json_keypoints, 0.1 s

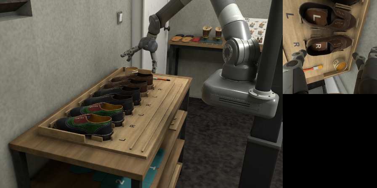R 671 -244 168, 32 7 -95, 93 19 32, 150, tips 0 -88 176, 30 123 158, 0 86 178, -30 125 157. Base. Camera -134 1151 641, 46 -80 -39, -86 -50 2
{"arm": {"points": [632.9, -251.7, 281.4, 592.1, -259.7, 140.2, 750.1, -227.7, 195.6], "thumb": [0.0, -87.9, 176.2], "index": [30.3, 123.4, 158.2], "middle": [0.0, 85.8, 178.3], "ring": [-30.3, 124.8, 156.6]}, "base": [0.0, 0.0, 0.000]}

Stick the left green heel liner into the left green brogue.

{"arm": {"points": [658.5, -248.5, 278.4, 612.9, -258.2, 140.9, 767.4, -226.7, 184.8], "thumb": [0.0, -84.0, 176.2], "index": [30.3, 124.2, 157.5], "middle": [0.0, 81.4, 178.3], "ring": [-30.3, 124.5, 157.2]}, "base": [-0.2, 0.0, 0.000]}
